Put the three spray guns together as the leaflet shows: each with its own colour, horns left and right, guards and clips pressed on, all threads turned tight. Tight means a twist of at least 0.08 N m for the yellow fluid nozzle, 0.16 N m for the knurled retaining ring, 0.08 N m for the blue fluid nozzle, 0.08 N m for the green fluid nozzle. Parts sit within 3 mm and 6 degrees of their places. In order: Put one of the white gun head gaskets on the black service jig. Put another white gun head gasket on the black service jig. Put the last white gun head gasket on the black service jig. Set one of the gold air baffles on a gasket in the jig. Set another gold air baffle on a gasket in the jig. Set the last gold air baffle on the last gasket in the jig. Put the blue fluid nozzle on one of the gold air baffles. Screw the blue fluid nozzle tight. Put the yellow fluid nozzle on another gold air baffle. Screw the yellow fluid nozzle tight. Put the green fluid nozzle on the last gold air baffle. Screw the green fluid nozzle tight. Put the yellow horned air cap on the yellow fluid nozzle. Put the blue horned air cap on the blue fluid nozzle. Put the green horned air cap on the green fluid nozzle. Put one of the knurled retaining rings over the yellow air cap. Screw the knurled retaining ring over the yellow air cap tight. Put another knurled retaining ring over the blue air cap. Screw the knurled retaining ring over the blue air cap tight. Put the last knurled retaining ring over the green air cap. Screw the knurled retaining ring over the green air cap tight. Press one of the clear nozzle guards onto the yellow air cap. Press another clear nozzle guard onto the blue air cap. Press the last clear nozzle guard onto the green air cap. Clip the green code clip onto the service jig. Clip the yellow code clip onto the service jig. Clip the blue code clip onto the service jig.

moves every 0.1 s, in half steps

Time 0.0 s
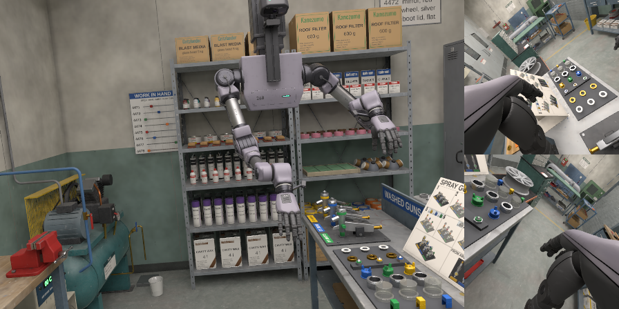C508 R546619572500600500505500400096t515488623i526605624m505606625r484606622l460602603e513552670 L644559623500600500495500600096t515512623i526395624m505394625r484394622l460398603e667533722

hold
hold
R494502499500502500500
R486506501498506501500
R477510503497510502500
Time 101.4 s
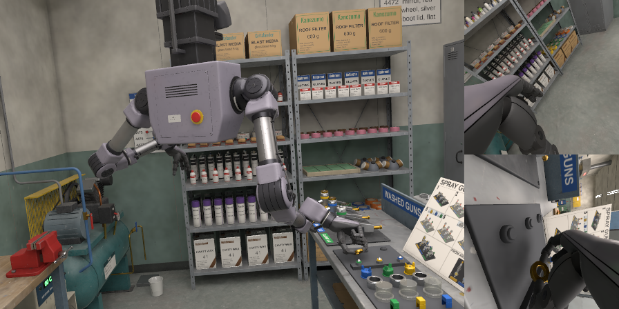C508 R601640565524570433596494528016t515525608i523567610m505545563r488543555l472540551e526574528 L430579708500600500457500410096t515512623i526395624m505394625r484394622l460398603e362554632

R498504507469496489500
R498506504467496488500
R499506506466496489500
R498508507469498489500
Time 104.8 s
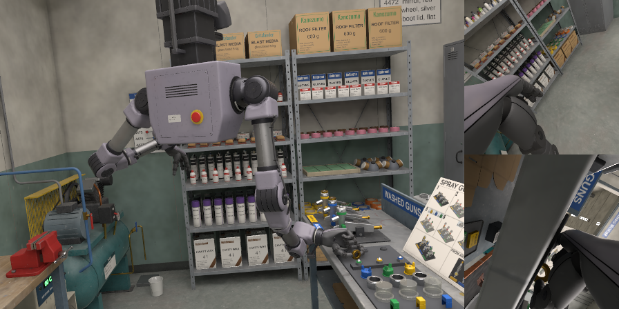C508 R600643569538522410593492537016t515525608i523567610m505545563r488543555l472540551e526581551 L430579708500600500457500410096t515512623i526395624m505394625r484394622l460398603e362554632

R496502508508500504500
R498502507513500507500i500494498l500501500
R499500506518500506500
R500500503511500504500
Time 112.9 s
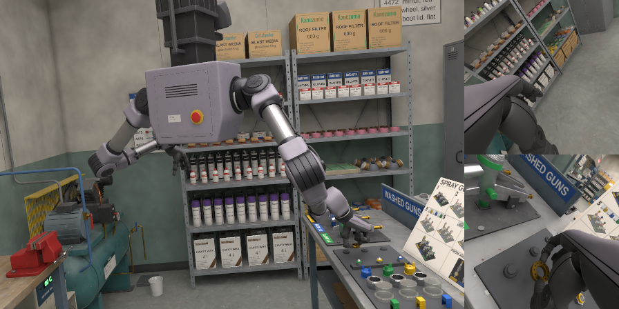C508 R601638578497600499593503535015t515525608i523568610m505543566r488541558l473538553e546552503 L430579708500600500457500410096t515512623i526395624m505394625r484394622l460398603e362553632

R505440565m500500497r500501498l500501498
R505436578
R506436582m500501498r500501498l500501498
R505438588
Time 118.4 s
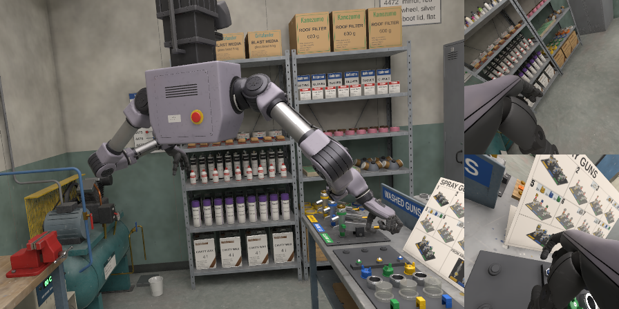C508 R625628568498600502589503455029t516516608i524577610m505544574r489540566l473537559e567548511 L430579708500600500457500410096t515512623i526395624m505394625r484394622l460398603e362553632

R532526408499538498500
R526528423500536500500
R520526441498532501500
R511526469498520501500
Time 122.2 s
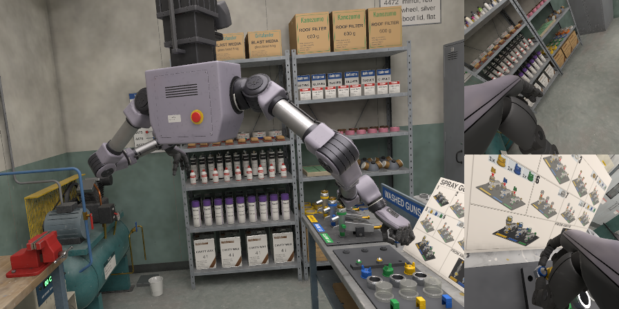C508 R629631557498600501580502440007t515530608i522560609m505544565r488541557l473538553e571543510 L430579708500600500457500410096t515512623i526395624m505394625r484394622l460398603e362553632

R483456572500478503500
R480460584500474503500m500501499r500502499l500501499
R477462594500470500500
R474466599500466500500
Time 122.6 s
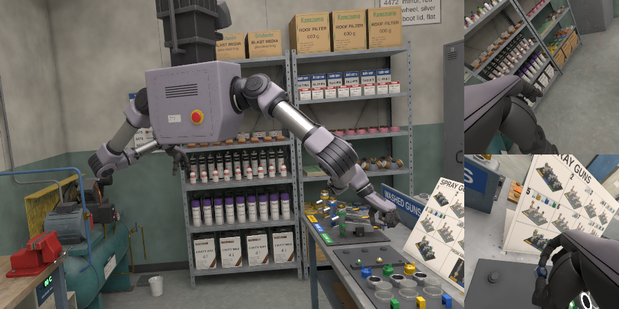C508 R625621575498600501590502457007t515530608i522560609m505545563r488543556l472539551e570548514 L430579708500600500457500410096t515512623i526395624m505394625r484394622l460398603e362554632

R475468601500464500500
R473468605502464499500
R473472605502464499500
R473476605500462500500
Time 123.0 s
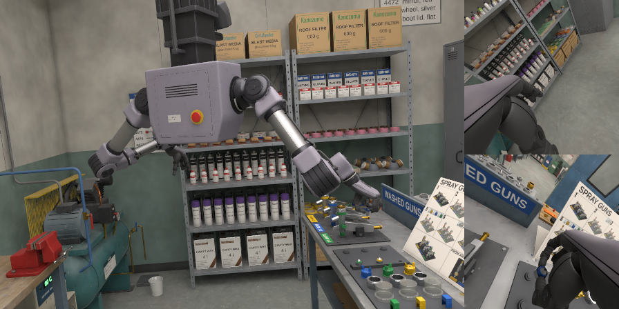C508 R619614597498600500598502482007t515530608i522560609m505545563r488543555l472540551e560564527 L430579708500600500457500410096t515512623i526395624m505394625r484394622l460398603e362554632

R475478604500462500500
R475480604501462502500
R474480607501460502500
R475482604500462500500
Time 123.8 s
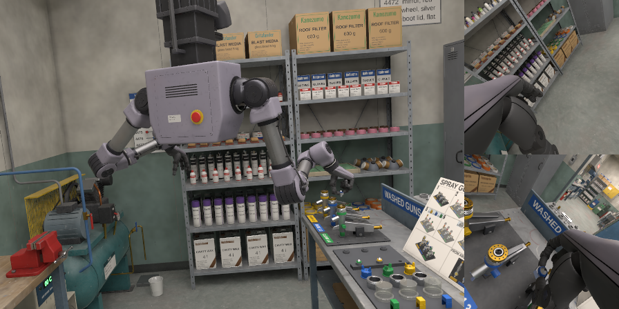C508 R607607643498600499593502537007t515530608i522560609m505545563r488543555l472540551e543580569 L430579708500600500457500410096t515512623i526395624m505394625r484394622l460398603e362554632

R481498583500476500500t502506498i499492496l500501500
R485504568502480499500
R486510550501486502500
R493520526501492502500
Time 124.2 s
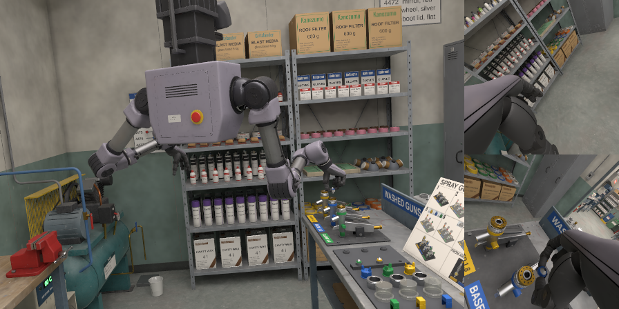C508 R603608659498600498586503551007t515530608i522559609m505545563r488543555l472540551e539579582 L430579708500600500457500410096t515512623i526395624m505394625r484394622l460398603e362554632

R499524508
R500518497
hold
hold
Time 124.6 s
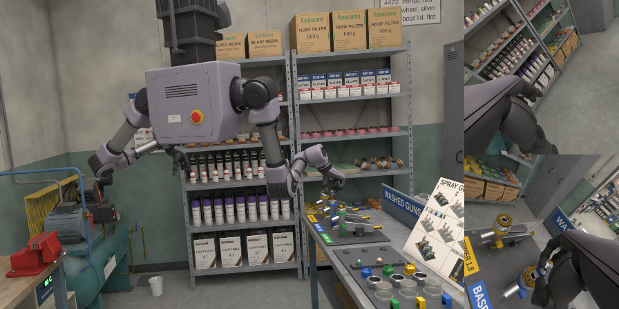C508 R603611660498600499585503552008t516530608i522559609m505545563r488543555l472540551e538579582 L430579708500600500457500410096t515512623i526395624m505394625r484394622l460398603e362554632

hold
R500500500
R501504502
R501508504
R500508503
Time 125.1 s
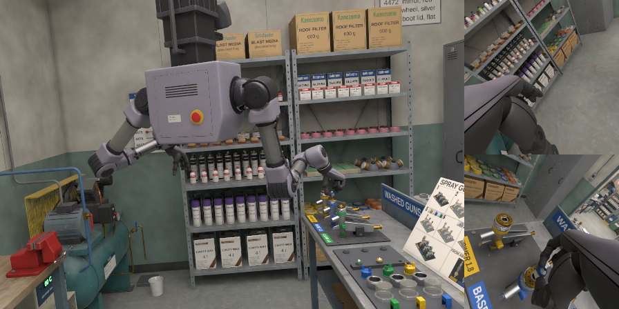C508 R604612660498600499586503552008t516530608i522559609m505545563r488543555l472540551e538579582 L430579708500600500457500410096t515512623i526395624m505394625r484394622l460398603e362554632

R500508500
R500510500
R500510500
R500510500
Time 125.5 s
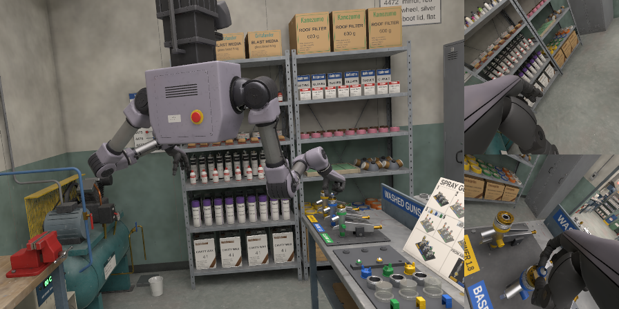C508 R604614660498600499586503552008t515529608i522559609m505545563r488543555l472540551e538579582 L430579708500600500457500410096t515512623i526395624m505394625r484394622l460398603e362554632

R500510500
R500500500
hold
hold
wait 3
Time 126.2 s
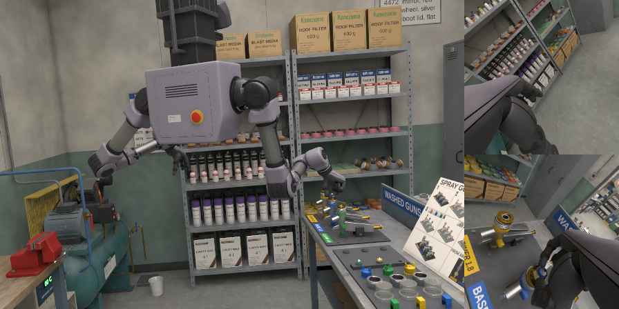C508 R604614660498600499586502552008t515529608i522559609m505545563r488543555l472540551e538579582 L430579708500600500457500410096t515512623i526395624m505394625r484394622l460398603e362554632

R499500498500516500500
R499502498500536500500t502511496i499490494
R499502498500566500500t502513496i499489493
R498502497498592501500i499488493
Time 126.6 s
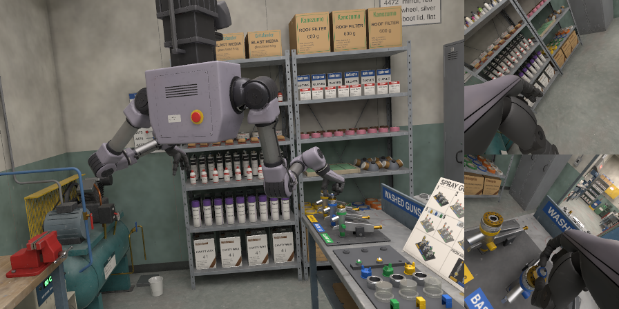C508 R604614660498600500596502526008t515529608i522559609m505545563r488543555l472540551e535578587 L430579708500600500457500410096t515512623i526395624m505394625r484394622l460398603e362554632

R496502498498604501500
R496502498500606500500
R496502498499606498500
R496502501498608501500
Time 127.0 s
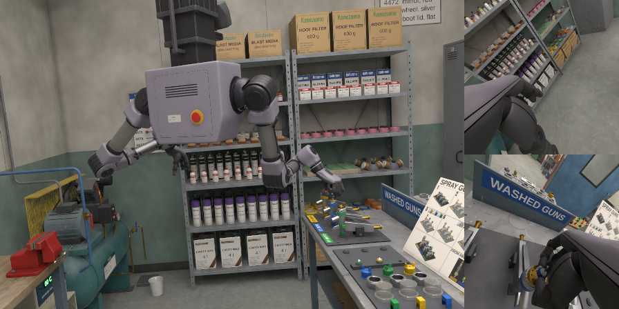C508 R603614660498600502586503450008t515529609i522559609m505545563r488543555l472540551e537571603 L430579708500600500457500410096t515512623i526395624m505394625r484394622l460398603e362554632

R496502501498606501500
R496502501498600501500
R497500500498562501500
R500500500498522501500
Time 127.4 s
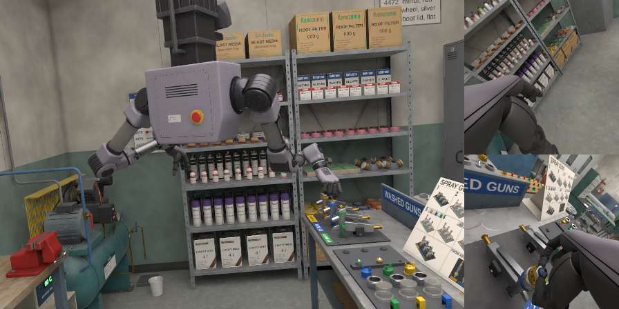C508 R602614660500600502538502407008t515529609i522559609m505545563r488543555l472540551e545561616 L430579709500600500457500410096t515512623i526395624m505394625r484394622l460398603e362554632

hold
hold
R500502500501498502500t502510497i499491495
R498502501t501503499i500497498
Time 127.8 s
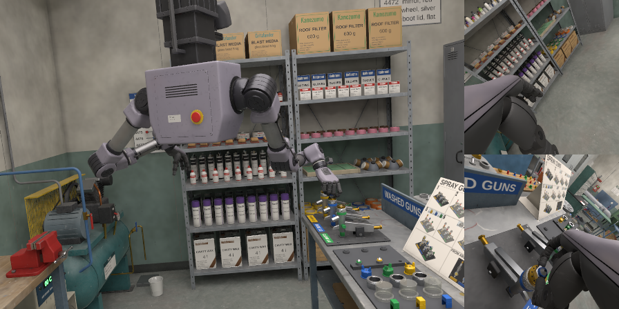C508 R602614660499600502536502407008t515529609i522559609m505545563r488543555l472540551e545560617 L430579708500600500457500410096t515512623i526395624m505394625r484394622l460398603e362553632

R498502501501496502500t500499500i500501500
R497500502500488500500
R498500501500454500500t500499500i500501500
R502502499500420500500t500499500
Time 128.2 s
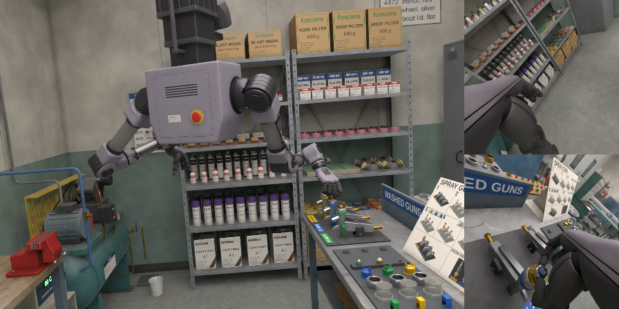C508 R602614660499600502551502414010t515528609i522561610m505545563r488543555l472540551e543563614 L430579709500600500457500410096t515512623i526395624m505394625r484394622l460398603e362554632

R503502498500402500500t500497500i500502500
R503500500500396500500t500496500i500503500
R503500500502398499500i500503500
R504500499502398499500t500499500i500502499
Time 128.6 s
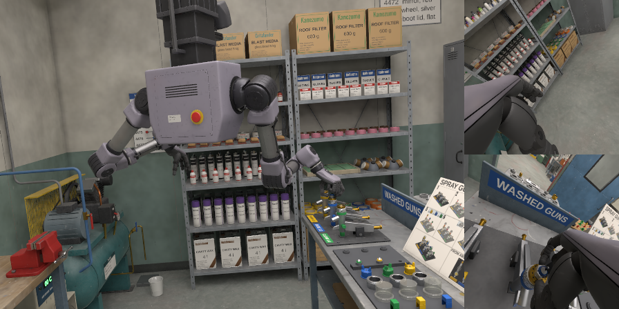C508 R603614660497600500596503472015t515525609i522564610m505545563r488543555l472540551e535574599 L430579709500600500457500410096t515512623i526395624m505394625r484394622l460398603e362553632

R504500499500400500500t500501500i500502500m500499503r500499503l500499502
R504498502500398500500t500502500m500499506r500497506l500499504
R504500502503398500500r500497506l500499504
R504500502503398500500t501502499m500500506r500498506l500499505
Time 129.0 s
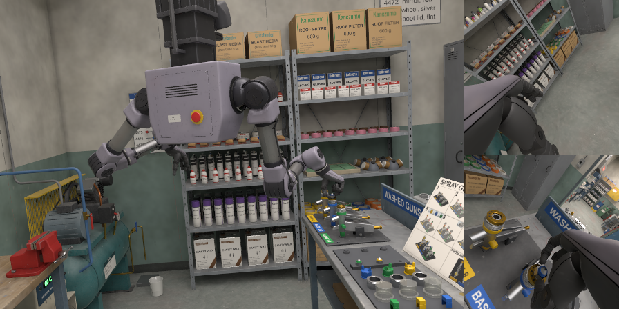C508 R603614660498600498589503546014t515526609i523566610m505544568r489540561l472539555e537579583 L430579708500600500457500410096t515512623i526395624m505394625r484394622l460398603e362553632

R502500503503396500500m500500506r500500505
R501500504501400502500t501501500l500499503
R500500503501400502500r500500502l500499502
R501498504501396502500
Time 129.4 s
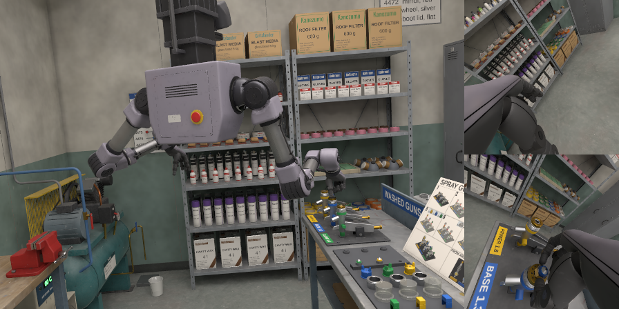C508 R603614661500600497531503595013t516527608i523566610m505544574r489540566l473538559e552577573 L430579708500600500457500410096t515512623i526395624m505394625r484394622l460398603e362553632

R502498503500398503500
R500498503500396503500
R500498503500400503500
R498498501500400503500
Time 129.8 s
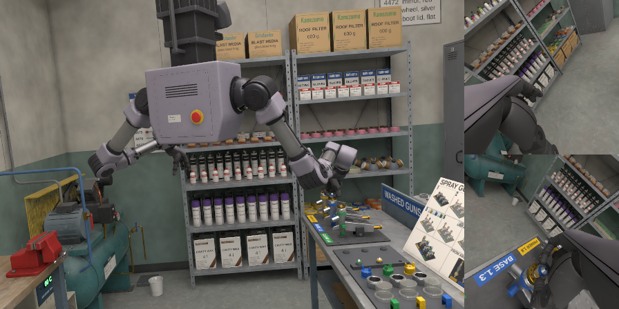C508 R603615661503600497457503590013t516527609i523566610m505544574r489540566l473538559e566569578 L430579708500600500457500410096t515512623i526395624m505394625r484394622l460398603e362553632

R498498501500398503500
R497498502500398503500
R496498501498398504500
R496496501497406502500
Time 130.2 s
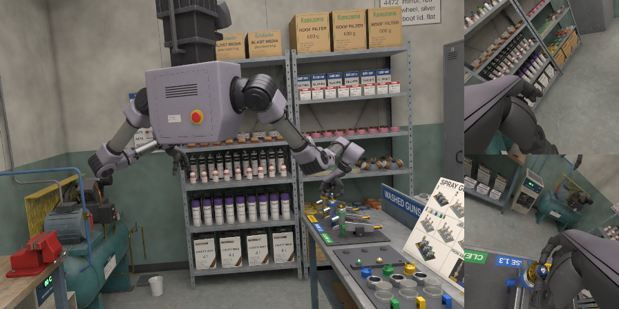C508 R603615661503600500406503535013t516527609i523566610m505544574r489540566l473538559e571559599 L430579708500600500457500410096t515512623i526395624m505394625r484394622l460398603e362554632

R496496501498438501500
hold
hold
R499498498
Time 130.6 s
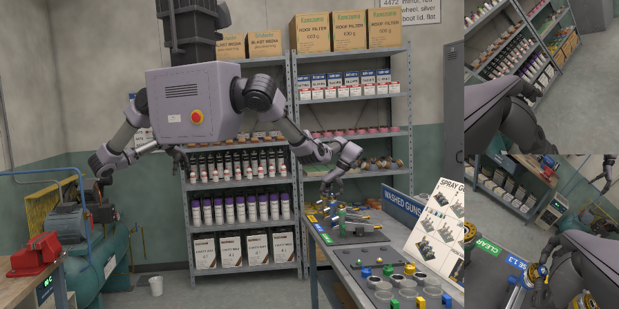C508 R603614661503600501400503509013t516527609i523566610m505544574r489540566l473538559e570554608 L430579708500600500457500410096t515512623i526395624m505394625r484394622l460398603e362554632

R498498501498500501500
hold
hold
R502500499500502500500t500501500i500498500
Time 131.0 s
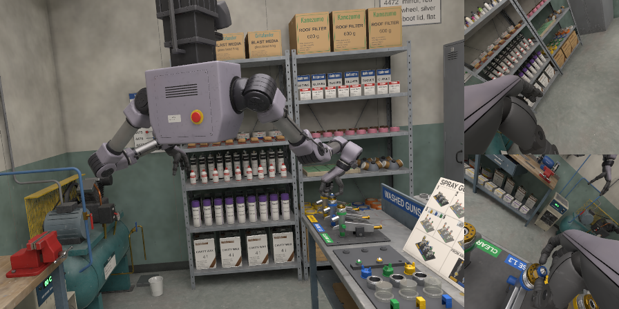C508 R602614662502600500400502509013t516527609i523566610m505544574r489540566l473538559e570553608 L430579708500600500457500410096t515512623i526395624m505394625r484394622l460398603e362554632

R503502500t500505500i500495500
R503502500500504500500
R501500502500504500500i500495500
R500500500500504500500t500499499i500498499
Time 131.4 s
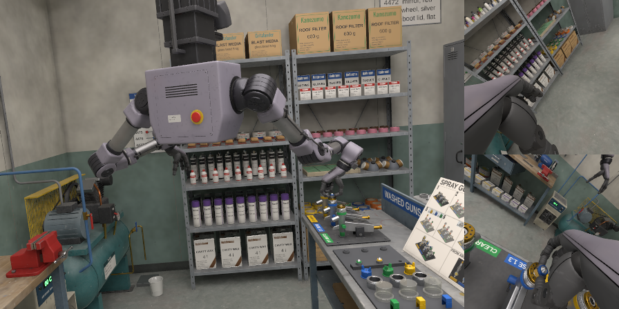C508 R603614662502600500401502511008t516531609i522562610m505544574r489540566l473538559e571553608 L430579708500600500457500410096t515512623i526395624m505394625r484394622l460398603e362553632

R500500500500510500500t501503498i500494497m500500498r500500498l500500499
R503500500499544498500t501508496i499491495m500500497r500500497l500500497
R504500499499582498500t501511495i499490494m500500497
R504500499502598499500t501511496i499489495m500500497r500500497
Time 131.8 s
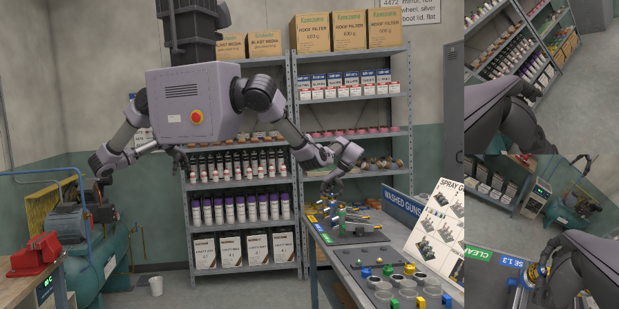C508 R603615661503600498409503542006t515531608i522560609m505544571r489540563l473538557e571560598 L430579708500600500457500410096t515512623i526395624m505394625r484394622l460398603e362553632

R504498499503602500500m500500497r500500497l500500498
R504498499503604500500m500500497l500500498
R503500498501604502500m500500497r500500497l500500498
R503500498500604500500m500500497l500501498
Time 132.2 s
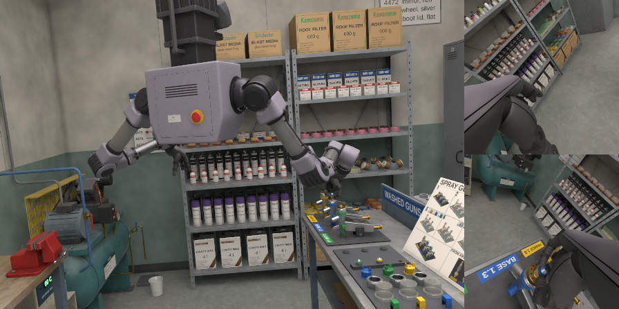C508 R603615661501600497465503594006t515531608i522560609m505544567r489540560l473538555e566570577 L430579708500600500457500410096t515512623i526395624m505394625r484394622l460398603e362553632

R503500498502600499500
R500500497502600499500t503511495m500500497r500501498l500501498
R500500497500602500500
R500500497500602500500
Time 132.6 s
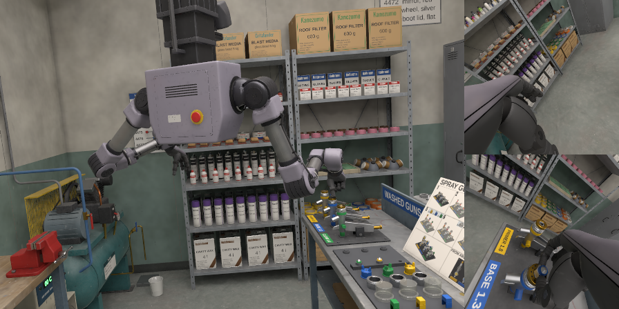C508 R604615660498600498538503592006t515531608i522560609m505544564r488541557l473539552e551577573 L430579708500600500457500410096t515512623i526395624m505394625r484394622l460398603e362554632

R500500497499604498500i499489494m500501499r500501499l500501499
R500500497499600498500
R498500497499602498500
R498500497497602500500r500501499l500501499
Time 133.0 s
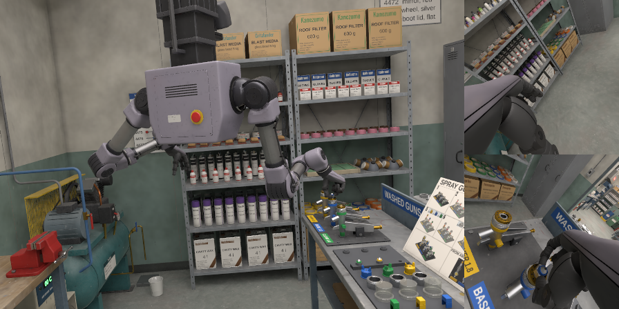C508 R603615660497600500592502539006t515531608i522560609m505545563r488542557l472540551e536579584 L430579708500600500457500410096t515512623i526395624m505394625r484394622l460398603e362554632

R497500500497600500500
R497500500497602500500
R497500500498604501500
R497500500498604501500
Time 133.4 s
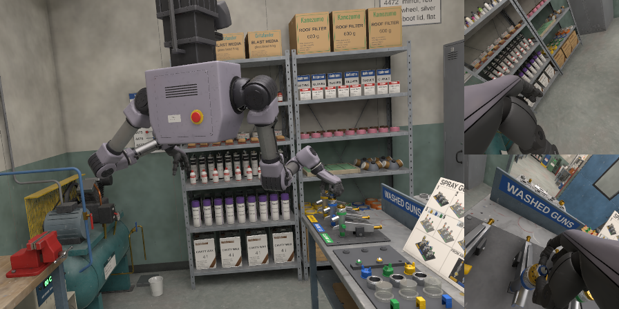C508 R603615660497600502594503465006t515531608i522560609m505545563r488543556l472541551e535573600 L430579708500600500457500410096t515512623i526395624m505394625r484394622l460398603e362554632

R496500501497602500500
R497500502498600501500
R497498502498596501500
R497498500498558501500
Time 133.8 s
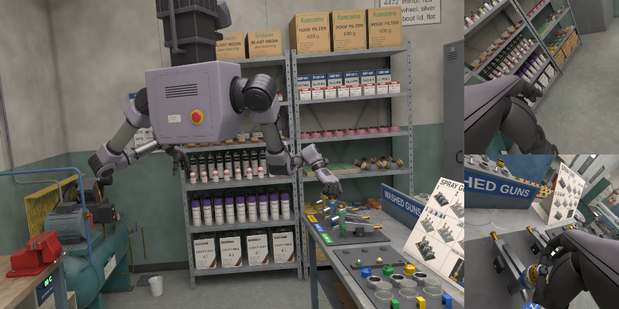C508 R602615660499600502545502411006t515532608i522560609m505545563r488543556l472541551e544562616 L430579708500600500457500410096t515512623i526395624m505394625r484394622l460398603e362554632

hold
hold
R500498500500500500500
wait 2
Rt502508497i499492496
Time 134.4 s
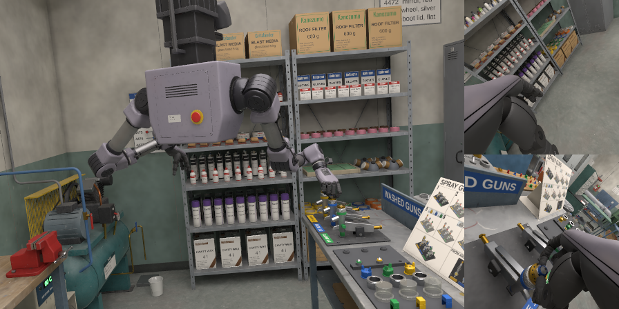C508 R602615660499600502536502407006t515531608i522560609m505545563r488543556l472541551e545560617 L430579708500600500457500410096t515512623i526395624m505394625r484394622l460398603e362553632

R500500500500498500500t501503499i500497499
R500498500500496500500t500499500i500501500
R500498500500488500500
R502500499500454500500t500499500
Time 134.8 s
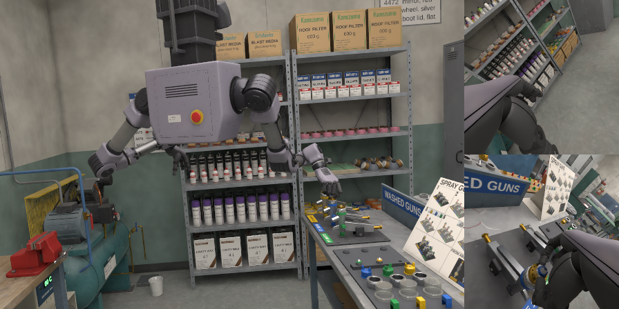C508 R602614660499600502544502410009t515530609i522562610m505545563r488543556l472541551e545561617 L430579709500600500457500410096t515512623i526395624m505394625r484394622l460398603e362553632

R502500499501418502500i500500499
R502502496500402500500t500497499i500503499
R504500499500398500500t500496499i500504499
R503500500500398500500i500503500
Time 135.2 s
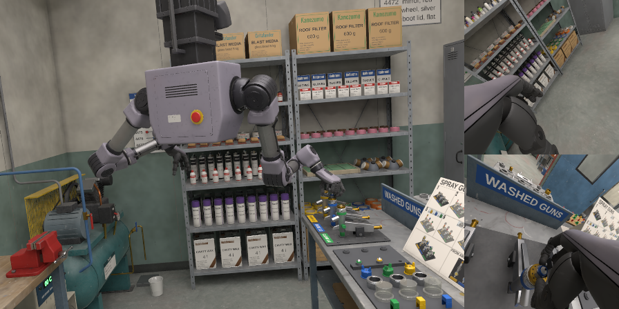C508 R603614660497600500593503463014t515526608i523565609m505545563r488543556l472541551e536572603 L430579708500600500457500410096t515512623i526395624m505394625r484394622l460398603e362553632

R504500499502398499500t500499500m500500501r500500501l500500501
R504502499502398499500t500501501m500499505r500499505l500499504
R504500502502400499500m500500506r500497506l501497505
R502500503501400502500t501501500m500500506r500498507l501498506
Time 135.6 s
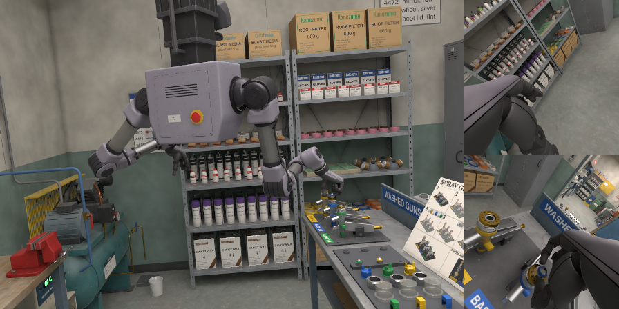C508 R603614660498600498593503538014t515527608i523566609m505544568r489540561l473538555e535578587 L430579708500600500457500410096t515512623i526395624m505394625r484394622l460398603e362553632

R502500503501398502500m500500506r500499505l500498505
R502500503501398502500m500499505r500500504
R502500503501398502500
R501500504501398502500l500500501
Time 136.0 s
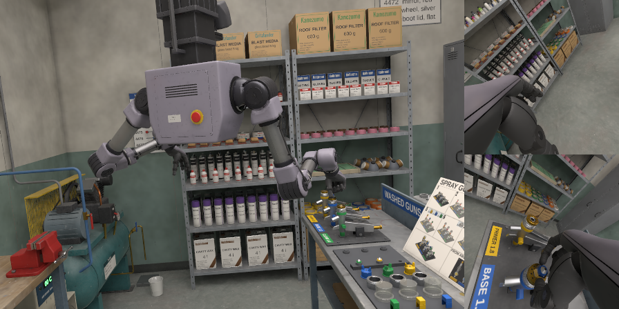C508 R604614660500600497541503591013t516527608i523566609m505544574r489540566l473537559e547578575 L430579708500600500457500410096t515512623i526395624m505394625r484394622l460398603e362553632

R501500504502396503500
R501500504501396504500
R500498503500398503500
R500498503500400503500
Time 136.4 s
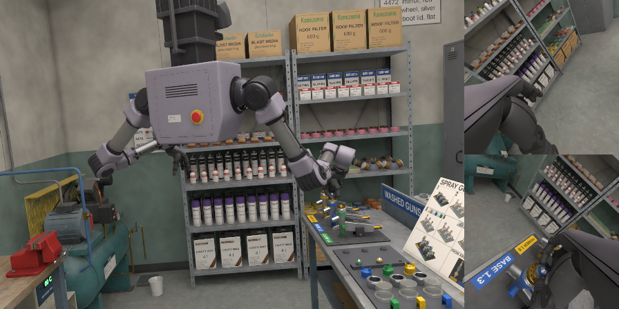C508 R604614661503600497466504594013t516527608i523566609m505544574r489540566l473537560e564571575 L430579708500600500457500410096t515512623i526395624m505394625r484394622l460398603e362553632

R500500503501400504500
R500498503500396503500
R497496502500398503500
R494498502498398504500
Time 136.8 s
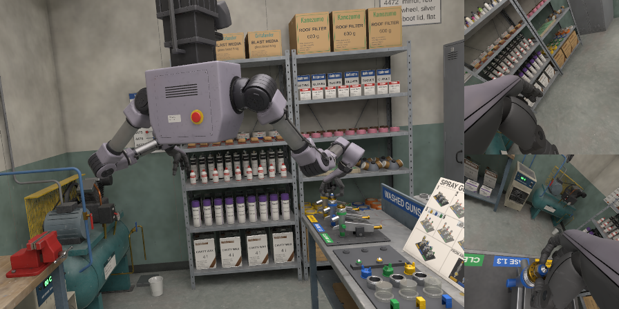C508 R603615661503600500410503543013t516527608i523566609m505544574r489540566l473537560e571562593 L430579708500600500457500410096t515512623i526395624m505394625r484394622l460398603e362554632

R496498501497404502500
R496496501498440501500
hold
hold
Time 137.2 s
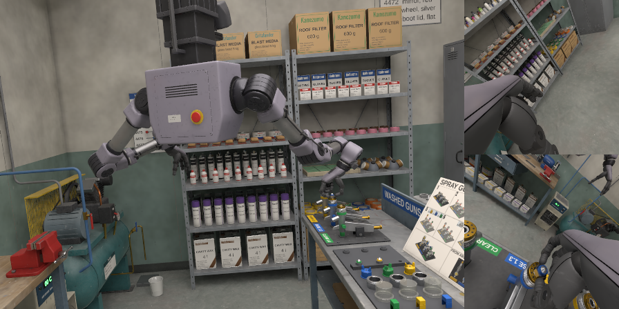C508 R603615661503600501400503509013t516527608i523566609m505544574r489540566l473537560e571553608 L430579708500600500457500410096t515512623i526395624m505394625r484394622l460398603e362554632

R499498498498500501500
hold
Rt500501500i500499500
R500500500500502500500t500505500i500496500
R500502503500504500500i500496500
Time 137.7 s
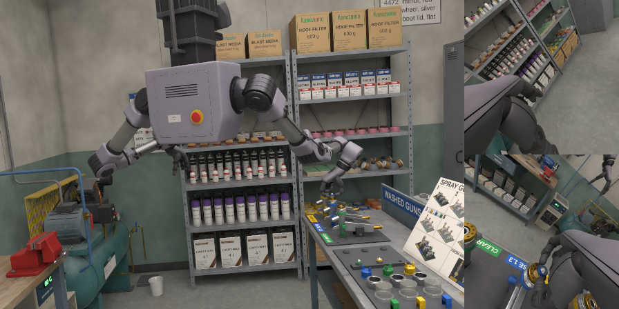C508 R603614661502600500400502509011t516528608i522565609m505544574r489540566l473537560e571553608 L430579708500600500457500410096t515512623i526395624m505394625r484394622l460398603e362554632

Ri500496500
R498500501500504500500t500497500i500500501
R498500501500504500500t500502499i500497499r500500499l500500499
R500502500500510500500t501507497i500493496m500500497r500500497l500500497
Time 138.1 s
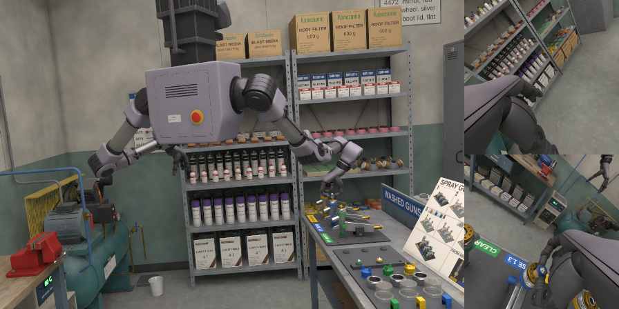C508 R602614662502600500401502512009t516529608i522562610m505544574r489540566l473537559e571554607 L430579708500600500457500410096t515512623i526395624m505394625r484394622l460398603e362554632

R503500500500544500500t501511496i499490494
R504500499499582498500m500500497r500500497
R503500498500598500500t501511496i499489495m500500497r500500497l500500498
R503500498501600502500m500500497l500500498
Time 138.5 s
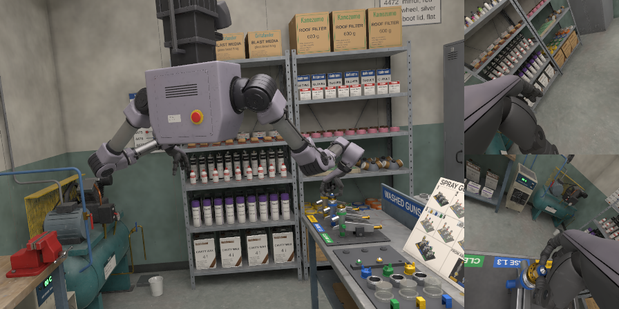C508 R603615662503600498419503559007t515531608i522561609m505544570r489540562l473537556e570563592 L430579708500600500457500410096t515512623i526395624m505394625r484394622l460398603e362553632

R503500498500602500500m500500497r500500497l500500498
R502502496500604500500m500500497r500501497l500500498
R502502496502600499500
R502502496502600499500t503511495i499489494m500500497r500501498l500501498
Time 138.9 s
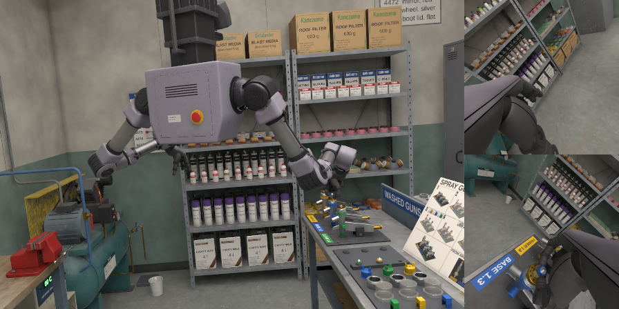C508 R604614661500600497482503598007t514531608i522561610m505544566r488541558l473537554e563572574 L430579708500600500457500410096t515512623i526395624m505394625r484394622l460398603e362553632

R500502497500602500500
R499502496500602500500
R499502496499604498500m500501498r500501499l500501499
R498502497499602498500
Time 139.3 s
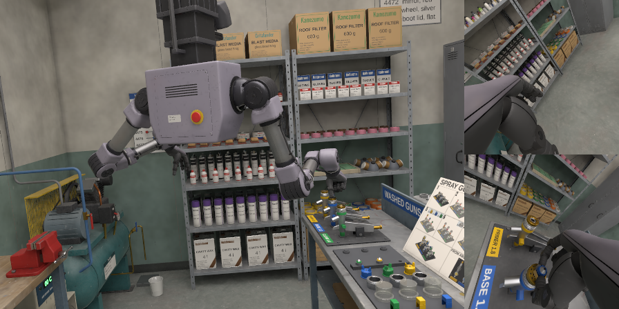C508 R604615660498600498556503583007t515531608i522561610m505544564r488542557l473539552e547578575 L430579708500600500457500410096t515512623i526395624m505394625r484394622l460398603e362554632

R498502497499602498500
R496502498497602500500r500501499l500501499
R496502498497604500500
R497500500499600498500
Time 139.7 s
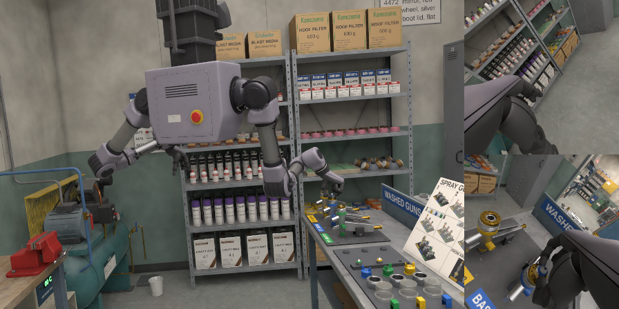C508 R603615660496600500598503520006t515531608i522560609m505545563r488543556l472540551e535578588 L430579708500600500457500410096t515512623i526395624m505394625r484394622l460398603e362554632

R497500500496600498500
R498500501497600500500
R497500502497602500500
R497500502497602500500
